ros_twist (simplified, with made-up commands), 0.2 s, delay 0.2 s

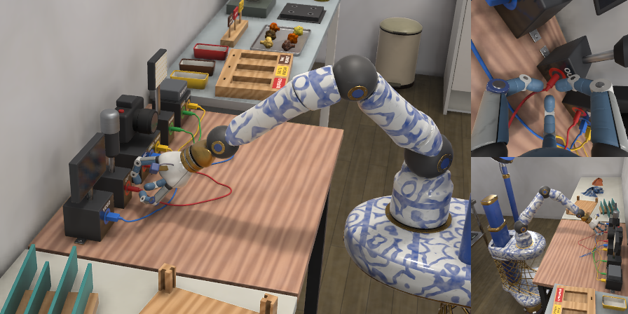R 708 185 46, 79 0 -62, 31 -87 39, 22, tips 0 -19 132, 16 9 133, -16 9 132. Base. Camera 135 1695 989, 20 -86 -47, -97 -24 3

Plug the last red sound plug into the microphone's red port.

twist: {linear: {x: 0.000, y: 0.000, z: 0.000}, angular: {x: 0.00, y: 0.00, z: 0.00}}
gripper: {position: 0.019}
thumb: {thumb_x: 0.000, thumb_y: 0.012, thumb_z: 0.000}
index: {index_x: -0.014, index_y: -0.008, index_z: -0.001}
middle: {middle_x: 0.012, middle_y: -0.007, middle_z: -0.003}
cmd_vel: {linear: {x: 0.000, y: 0.000}, angular: {z: 0.00}}
